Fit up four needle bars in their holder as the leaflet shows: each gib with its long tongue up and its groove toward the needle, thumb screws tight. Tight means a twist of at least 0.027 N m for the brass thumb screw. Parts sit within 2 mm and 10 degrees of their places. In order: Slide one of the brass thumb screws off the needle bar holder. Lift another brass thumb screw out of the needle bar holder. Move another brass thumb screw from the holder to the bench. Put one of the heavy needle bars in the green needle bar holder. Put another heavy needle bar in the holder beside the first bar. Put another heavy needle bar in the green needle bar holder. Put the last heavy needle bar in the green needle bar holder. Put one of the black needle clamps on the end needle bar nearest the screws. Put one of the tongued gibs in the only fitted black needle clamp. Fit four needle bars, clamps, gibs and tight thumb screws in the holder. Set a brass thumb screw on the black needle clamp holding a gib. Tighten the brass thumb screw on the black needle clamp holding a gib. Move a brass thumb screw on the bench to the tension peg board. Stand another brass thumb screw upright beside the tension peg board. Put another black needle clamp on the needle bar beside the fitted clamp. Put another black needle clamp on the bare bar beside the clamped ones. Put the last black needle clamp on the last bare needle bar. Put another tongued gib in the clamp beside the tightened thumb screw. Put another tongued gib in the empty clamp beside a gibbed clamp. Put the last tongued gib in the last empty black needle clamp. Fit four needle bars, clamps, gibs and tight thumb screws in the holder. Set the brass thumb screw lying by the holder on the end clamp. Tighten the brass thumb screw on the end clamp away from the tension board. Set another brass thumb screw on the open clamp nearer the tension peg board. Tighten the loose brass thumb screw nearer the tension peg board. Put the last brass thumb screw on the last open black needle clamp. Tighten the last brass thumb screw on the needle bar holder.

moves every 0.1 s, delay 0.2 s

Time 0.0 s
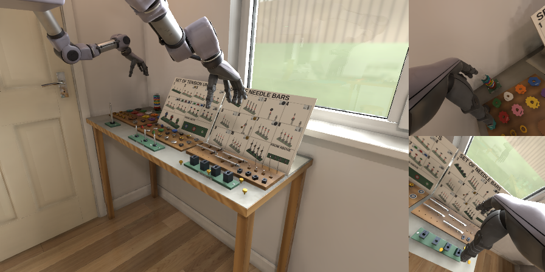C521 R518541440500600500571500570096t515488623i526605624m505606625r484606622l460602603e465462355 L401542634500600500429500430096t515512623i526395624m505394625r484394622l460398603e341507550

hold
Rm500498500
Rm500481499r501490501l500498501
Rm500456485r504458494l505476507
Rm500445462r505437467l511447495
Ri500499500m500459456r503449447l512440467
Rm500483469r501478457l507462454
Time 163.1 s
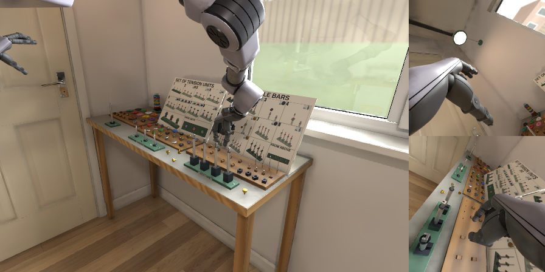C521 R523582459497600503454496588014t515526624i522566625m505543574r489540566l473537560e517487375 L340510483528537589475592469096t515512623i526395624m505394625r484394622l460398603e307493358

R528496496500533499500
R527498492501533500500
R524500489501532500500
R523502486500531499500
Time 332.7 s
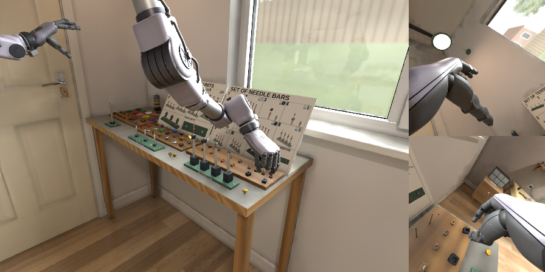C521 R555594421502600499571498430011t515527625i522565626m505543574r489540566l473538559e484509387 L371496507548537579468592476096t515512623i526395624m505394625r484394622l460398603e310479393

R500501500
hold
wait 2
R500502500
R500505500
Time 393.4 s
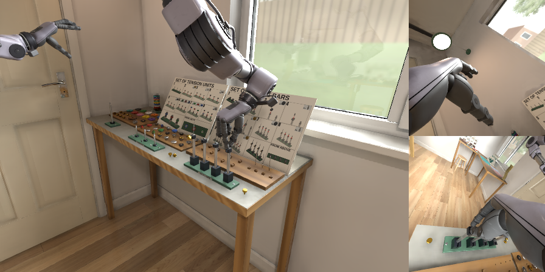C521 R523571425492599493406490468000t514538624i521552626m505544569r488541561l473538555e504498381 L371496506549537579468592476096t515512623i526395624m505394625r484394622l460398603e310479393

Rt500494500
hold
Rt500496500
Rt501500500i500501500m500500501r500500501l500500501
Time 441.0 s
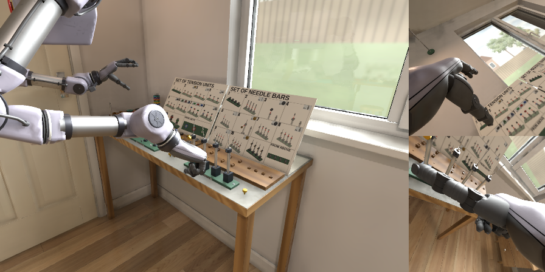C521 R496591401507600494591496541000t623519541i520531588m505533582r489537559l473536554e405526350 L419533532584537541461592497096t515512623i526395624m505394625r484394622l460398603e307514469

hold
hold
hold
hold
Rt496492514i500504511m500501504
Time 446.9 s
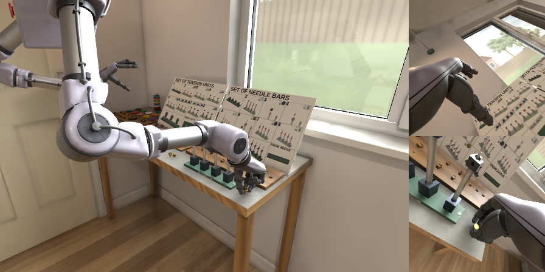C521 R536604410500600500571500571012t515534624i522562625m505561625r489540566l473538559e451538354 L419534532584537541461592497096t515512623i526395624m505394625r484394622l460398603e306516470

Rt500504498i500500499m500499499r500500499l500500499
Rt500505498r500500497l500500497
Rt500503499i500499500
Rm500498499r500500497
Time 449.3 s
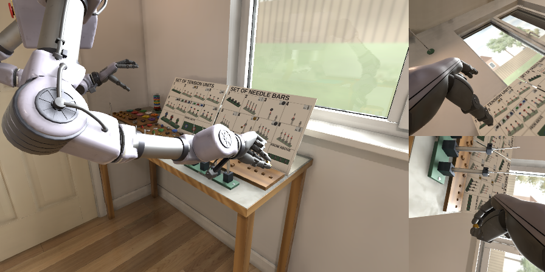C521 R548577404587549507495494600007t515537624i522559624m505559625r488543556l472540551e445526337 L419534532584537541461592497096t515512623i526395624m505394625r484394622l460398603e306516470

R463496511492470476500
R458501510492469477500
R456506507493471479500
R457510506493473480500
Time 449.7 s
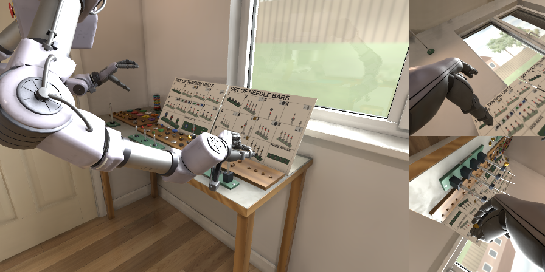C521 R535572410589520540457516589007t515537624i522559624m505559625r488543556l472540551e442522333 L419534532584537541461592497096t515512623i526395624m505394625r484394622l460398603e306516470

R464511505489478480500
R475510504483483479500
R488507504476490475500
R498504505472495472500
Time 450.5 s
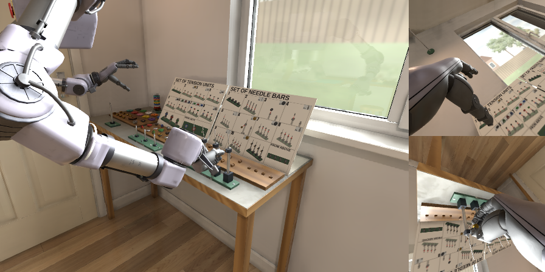C521 R516577417570504571459584535007t515537624i522559624m505559625r488543556l472540551e439516329 L419534532584537541461592497096t515512623i526395624m505394625r484394622l460398603e307516470

R501499501494500494500
hold
Rt501507498i500497500m500495498
Rt501505499i500498500m500496498
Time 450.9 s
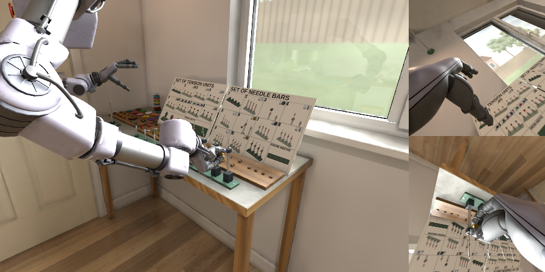C521 R518577417571504570473594521007t515537624i522559624m505559625r488543556l472540551e442514327 L419534532584537541461592497096t515512623i526395624m505394625r484394622l460398603e307516470

hold
hold
R502500501m500497499r500500501
R503500502501499499500l500500501
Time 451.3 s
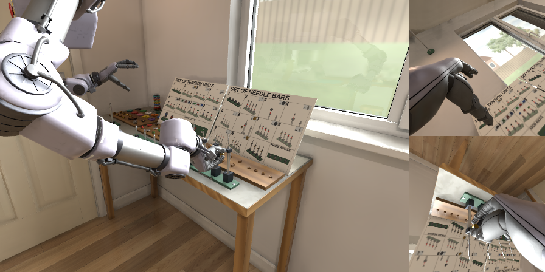C521 R518577417571505570473594521008t516536624i522559625m505559625r488543556l472540551e443514327 L419534532584537541461592497096t515512623i526395624m505394625r484394622l460398603e306516470

R504500503t500505498l500499501
R503500503r500499501
R502500502t500504499l500499501
Rt500505499
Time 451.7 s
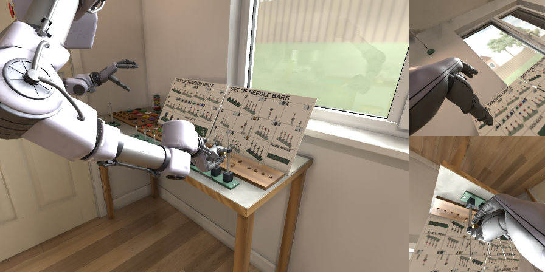C521 R519577418570503571473594522008t516536624i522559625m505559625r488543557l472540552e442516328 L419534532584537541461592497096t515512623i526395624m505394625r484394622l460398603e306516470

Rt500506498
Rm500496499
Rt500506498
R501500501
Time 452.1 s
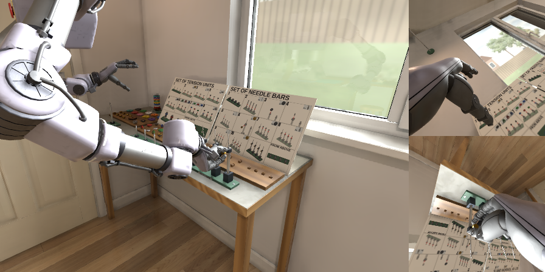C521 R519577419570503571473594522008t515536624i522559625m505559625r488542557l472539552e443516329 L419534532584537541461592497096t515512623i526395624m505394625r484394622l460398603e307516470

R502499502
R502499502
R502500502
hold
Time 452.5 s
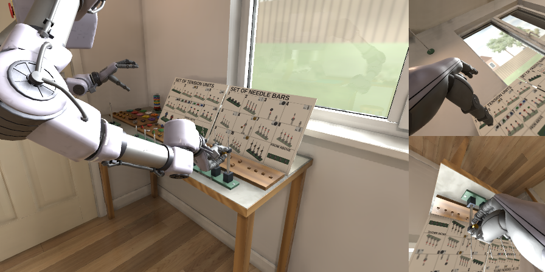C521 R520577419570503571474594522008t515536624i522559625m505559626r488542557l472539552e443516329 L419534532584537541461592497096t515512623i526395624m505394625r484394622l460398603e306516470

hold
hold
R500500500507500508500
R500501500516500518500
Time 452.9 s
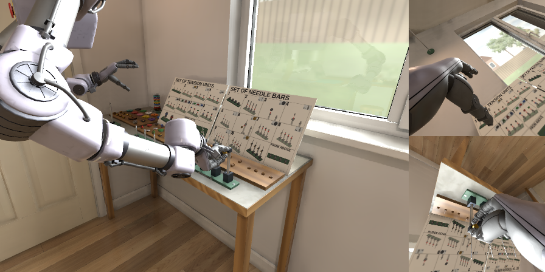C521 R520577420570503571473594522008t515536624i521559625m505559626r488542557l472539552e444517329 L419534532584537541461592497096t515512623i526395624m505394625r484394622l460398603e306516470

R500502500527500529500
R500501500535501535500t501507498i500497499m500496498l500501499
R501500500539501538500t501508498r500501499
R500501500539501539500i500497499m500495498
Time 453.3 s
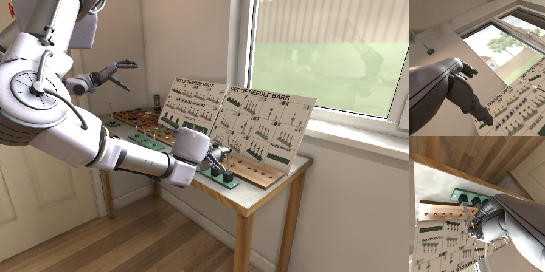C521 R520577419569504572448572546008t515536624i521558625m505559626r488542557l472539552e442519331 L419534532584537541461592497096t515512623i526395624m505394625r484394622l460398603e306516470

R500501501539500540500
R500501501539500540500r500500499l500500499
R500501502540500540500 L500500500
R499501502539500540500
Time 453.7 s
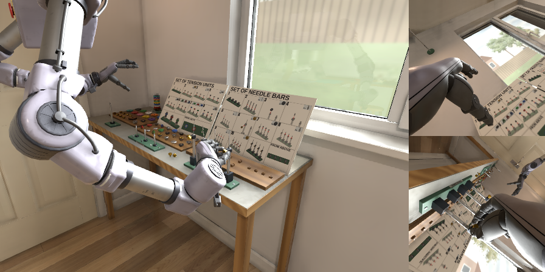C521 R520577419568501573427501568007t515536624i521558625m505559625r488543556l472540551e441531342 L419534532583537541461592497096t515512623i526395624m505394625r484394622l460398603e307516469

R499500502539500540500t500506498m500496498
R499500502539500541500
R499500502539500540500
R499500502539501540500l500500501
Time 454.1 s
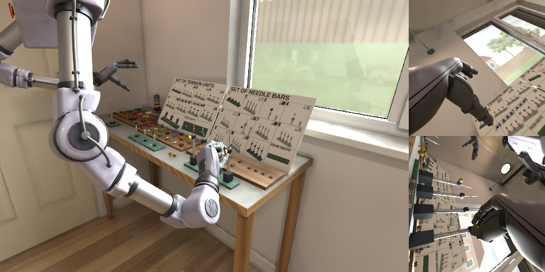C521 R520577420569498573448429547008t515536624i521558625m505559625r488543556l472540551e442543361 L419534532583537541461592497096t515512623i526395624m505394625r484394622l460398603e307516469

R499500502540501541500t501508498
R499500502540500541500
R499500501538500540500m500495498
R499499501538500540500l500500499
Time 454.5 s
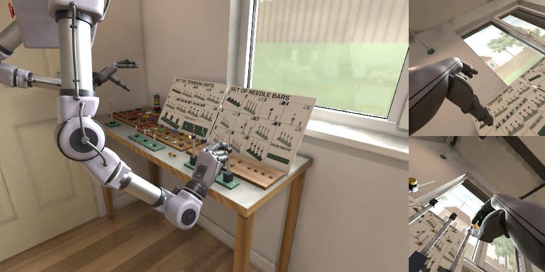C521 R520577420571496571500400495008t515536624i521558625m505559625r488543556l472540551e435548374 L419534532583537541461592497096t515512623i526395624m505394625r484394622l460398603e307516469

R498499500539501540500t501507498
R499499500538501540500t501506498m500496498
R499499500536501538500
R500499499533500534500l500500501
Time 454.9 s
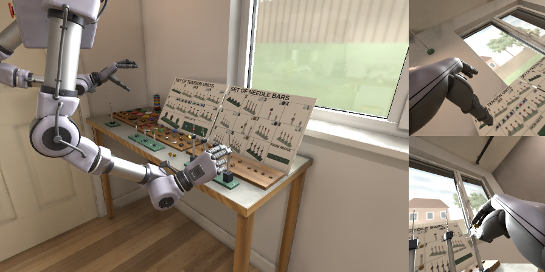C521 R520577420573497569549433445007t515536624i521558625m505559625r488543556l472540551e419547378 L419534532584537541461592497096t515512623i526395624m505394625r484394622l460398603e307516469

R500499500530500531500
R500499500526500527500t500507498
R499499501523499525500t500508498m500496498
R500499500522499523500l500500499
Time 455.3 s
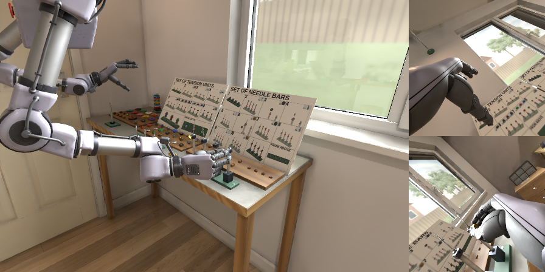C521 R520577420574499567567492426008t516536624i521558625m505559625r488543556l472540551e406542374 L419534532584537541461592497096t515512623i526395624m505394625r484394622l460398603e307516469

R501499500523499524500m500495498
R501500500524499525500
R501500499524499526500
R501500499522499524500
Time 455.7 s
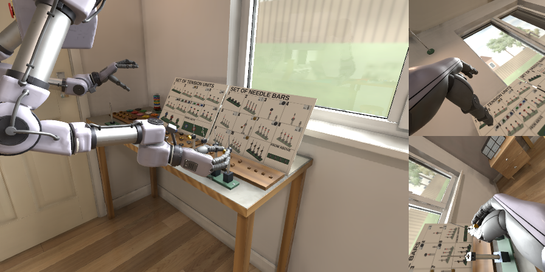C521 R519576420574500567562540432007t515536624i521558625m505559625r488543556l472540551e411537358 L419534532584537541461592497096t515512623i526395624m505394625r484394622l460398603e307516470

R501500498519499521500t501506498m500496498
R501501498512499514500
Rl500500501
Rt500505498i500498499m500497499r500500501
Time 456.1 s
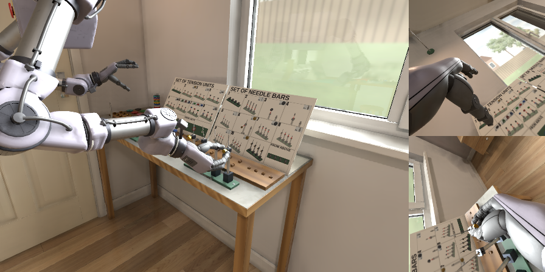C521 R519576420573502568544575451008t515536624i521558625m505559625r488543556l472540551e427530342 L419534532584537541461592497096t515512623i526395624m505394625r484394622l460398603e307516470

Rt500505499i500499500
hold
Rt500507499i500498500
Rt500506498
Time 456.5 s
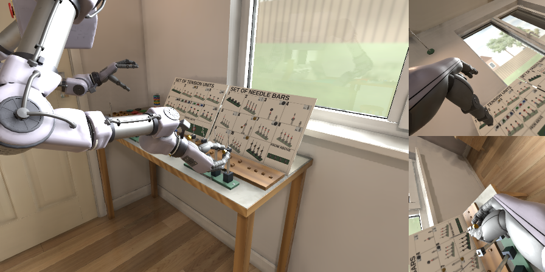C521 R520576420573502569543577452008t515536624i521559625m505559625r488543556l472540551e430528339 L419534532584537541461592497096t515512623i526395624m505394625r484394622l460398603e307516469

R501501499t500505498
Rt500503499i500499499m500497499r500499501l500499501
Rm500498499r500499502l500499502
R500500500r500499503
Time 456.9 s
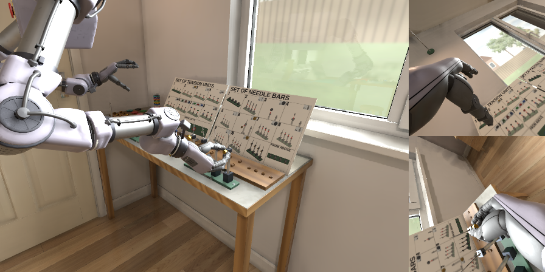C521 R520576420573502569543576452008t515535624i521558625m505559625r488543557l472540551e430528339 L419534532584537541461592497096t515512623i526395624m505394625r484394622l460398603e307516469

Rt501505498i500499500m500498499
Rt500503499m500499500r500500501
Rt499500500i500499500m500499500r500500498l500500499
Rt500499501i500501500m500501500
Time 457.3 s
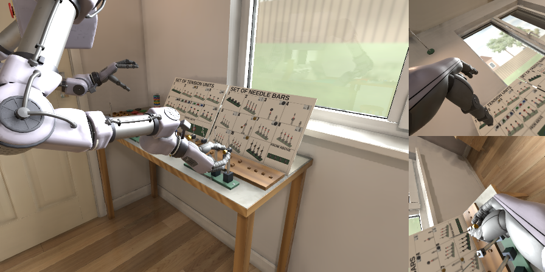C521 R520576420573502569543576452008t515535624i522559625m505559625r488542560l473539553e431528339 L419534532584537541461592497096t515512623i526395624m505394625r484394622l460398603e307516469

Rt500499500
Rt500499500i500502500m500501500
Rt500499500i500502500m500502500
Rt500496500i500503500m500504500
Ri500502500r500500501l500500501
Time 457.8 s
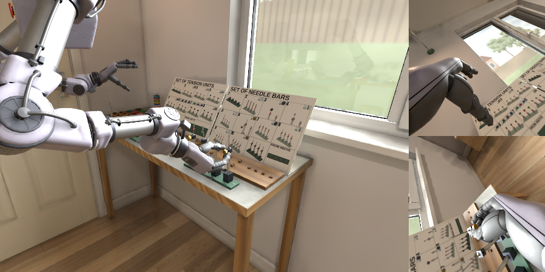C521 R520576420573502569543576452011t515534625i522560625m505560625r488542558l472539552e431528339 L419534532584537541461592497096t515512623i526395624m505394625r484394622l460398603e307516469

Rr500499504l500499503
Ri500501501r500499506l500499505
R500500500497500497500r500499506l500499505
R500500500490500489500i500501500
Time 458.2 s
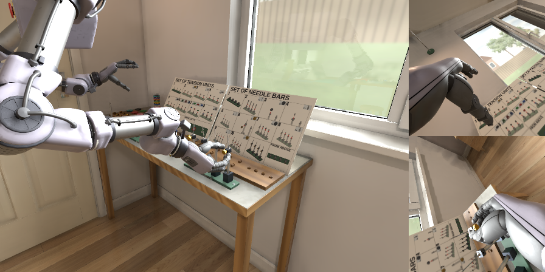C521 R520576420573502569543576452018t515530625i522562625m505564625r488541559l473539554e431528339 L419534532584537541461592497096t515512623i526395624m505394625r484394622l460398603e307516469

R499500501482500481500r500500502l500500502
R499501501478500476500i500501500r500500501
R500501500476500474500r500500501
R500501499475500474500
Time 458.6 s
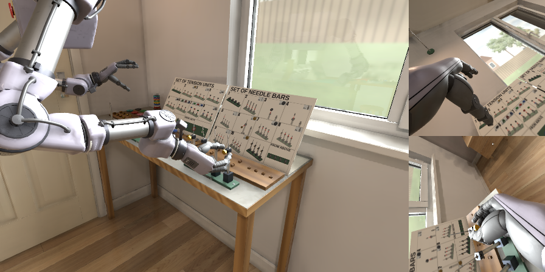C521 R520576420573502569553562442019t515530625i522563625m505564625r489540565l473538559e423532345 L419534532584537541461592497096t515512623i526395624m505394625r484394622l460398603e307516469

R499500500476500475500
R499500501478500476500
R500500501477500476500
R500500501474500473500
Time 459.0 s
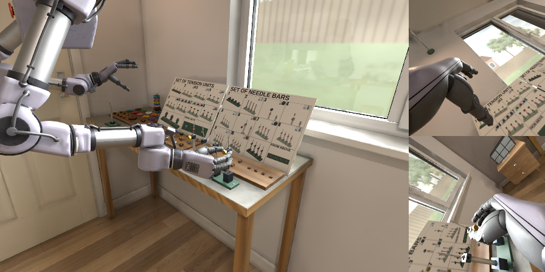C521 R520577419572500569568517429019t515530625i522564626m505564625r489540566l473538559e409539362 L419534532583537541461592497096t515512623i526395624m505394625r484394622l460398603e307516469

R500499501472500471500
R499499502469499467500
R499500502464499463500
R499500502462499460500
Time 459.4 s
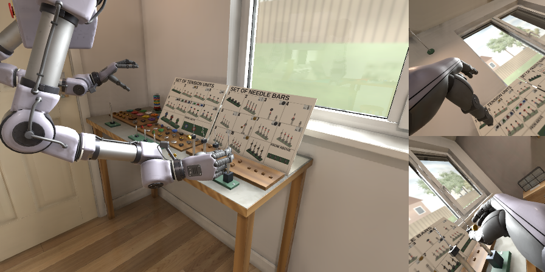C521 R520577419572500570566465433019t515530625i522564626m505564625r489540566l473538559e409543375 L419534532583537541461592497096t515512623i526395624m505394625r484394622l460398603e307516469

R500500501463500460500
R500501501462499459500
R501501500462499459500
R501501499461499459500
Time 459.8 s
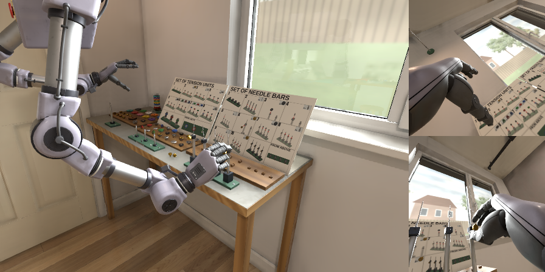C521 R519577420571501570531410469019t515530625i522564626m505564625r489540566l473538559e423547376 L419534532584537541461592497096t515512623i526395624m505394625r484394622l460398603e307516469

R501500499461500459500
R500500499461499459500
R501500499460499459500
R501501498461499460500
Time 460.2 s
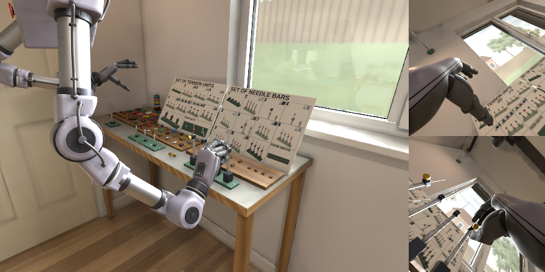C521 R520577420572500570476406524019t515530625i522564626m505564625r489540566l473538559e436547369 L419534532584537541461592497096t515512623i526395624m505394625r484394622l460398603e307516469

R501501498460499459500
R501500498461499460500
R501499499460500459500
R500499499461500459500
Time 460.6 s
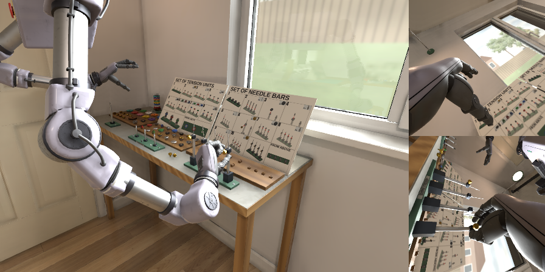C521 R520578420571500570436459565019t515530625i522564626m505564625r489540566l473538559e440540355 L419534532584537541461592497096t515512623i526395624m505394625r484394622l460398603e307516470

R500499499460499459500
R500499499461499460500
R500499499462500461500
R499499499465500465500
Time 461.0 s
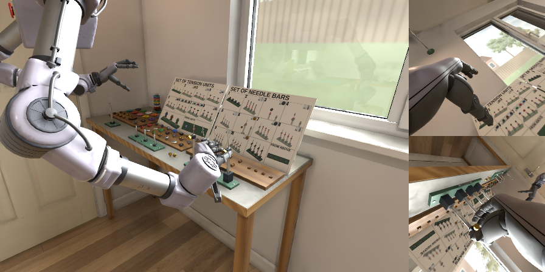C521 R520578420571500570436540565019t515530625i522564626m505564625r489540566l473538559e440528338 L419534532584537541461592497096t515512623i526395624m505394625r484394622l460398603e307516470

R500498499473500472500
R501498499482500481500
hold
R500500500
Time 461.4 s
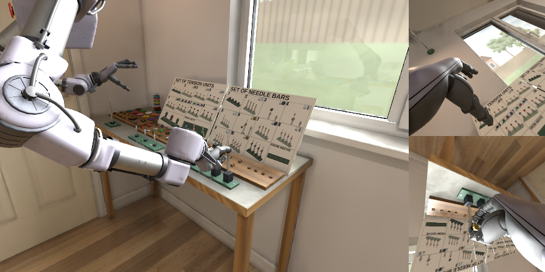C521 R520577419571500570469590531019t515530625i522564626m505564625r489540566l473538559e439520332 L419534532584537541461592497096t515512623i526395624m505394625r484394622l460398603e307516469

R500500500
R500500500500500500500
hold
hold
hold
